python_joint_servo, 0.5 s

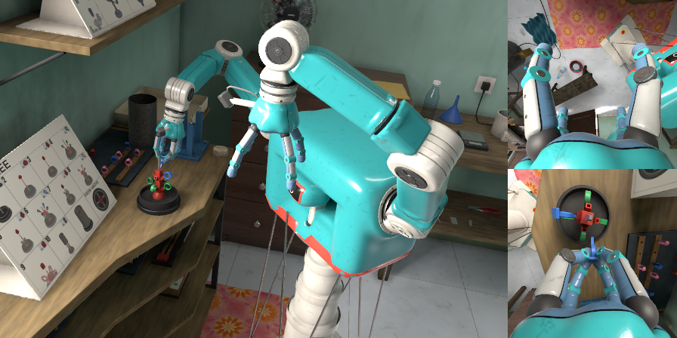R joints 74 110 -65 132 102 -69 131, 361 -395 947, 24 7 -97, 3 -100 -7, 3, tips 0 -8 123, 7 0 124, 0 8 123, -9 0 123. L joints 140 56 -92 70 -47 115 -41, 413 204 1260, 0 0 -100, 0 -100 0, 126, tips 0 73 123, 73 0 123, 0 -73 123, -73 0 123. Torso joints 353. Base. Camera 864 817 1679, -49 -72 -49, -85 51 10
right.servo_j([1.293, 1.924, -1.132, 2.309, 1.774, -1.208, 2.278])
right.gripper.move(0.003)
right.move_thumb(0.000, -0.008, 0.123)
right.move_index(0.007, 0.000, 0.124)
right.move_middle(0.000, 0.008, 0.123)
right.move_ring(-0.009, 0.000, 0.123)
left.servo_j([2.448, 0.986, -1.598, 1.228, -0.819, 2.008, -0.718])
left.gripper.move(0.126)
left.move_thumb(0.000, 0.073, 0.123)
left.move_index(0.073, 0.000, 0.123)
left.move_middle(0.000, -0.073, 0.123)
left.move_ring(-0.073, 0.000, 0.123)
torso.move(0.353)
base.move(0.000, 0.000, 0.000)

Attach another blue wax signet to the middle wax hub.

right.servo_j([1.293, 1.910, -1.124, 2.324, 1.805, -1.198, 2.436])
right.gripper.move(0.000)
right.move_thumb(0.000, -0.003, 0.121)
right.move_index(-0.002, 0.000, 0.119)
right.move_middle(0.001, 0.001, 0.120)
right.move_ring(-0.002, 0.000, 0.119)
